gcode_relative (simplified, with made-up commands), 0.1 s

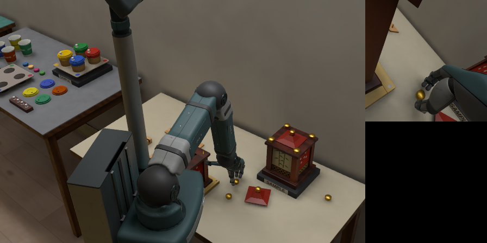R 177 539 28, 0 0 -100, 23 97 0, 36, tips 15 21 124, 23 73 126, 7 73 125. Base. Camera 430 -855 1361, -26 77 -59, 96 27 -7

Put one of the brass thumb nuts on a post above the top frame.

G91 G1 X0.1 Y0.0 Z-2.7 A0.0 B0.0 C0.0 S36.2
